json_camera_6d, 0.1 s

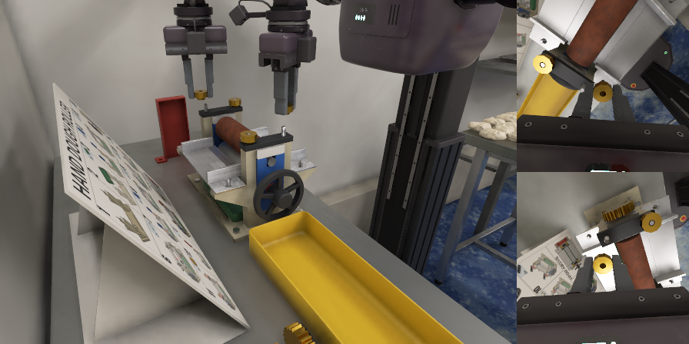R -116 -162 655, 1 89 47, 98 -9 15, 26. L 48 -119 581, 1 88 47, 49 -41 77, 26. Base. Camera 391, -1 -88 -47
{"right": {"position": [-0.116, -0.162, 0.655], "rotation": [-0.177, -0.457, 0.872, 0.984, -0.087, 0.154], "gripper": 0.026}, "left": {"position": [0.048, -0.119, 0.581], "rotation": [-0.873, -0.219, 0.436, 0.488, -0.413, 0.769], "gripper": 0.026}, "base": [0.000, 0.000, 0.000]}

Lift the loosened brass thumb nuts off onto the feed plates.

{"right": {"position": [-0.116, -0.154, 0.652], "rotation": [0.272, -0.451, 0.850, 0.962, 0.123, -0.243], "gripper": 0.018}, "left": {"position": [0.050, -0.115, 0.597], "rotation": [-0.747, -0.302, 0.592, 0.665, -0.356, 0.657], "gripper": 0.018}, "base": [0.000, 0.000, 0.000]}
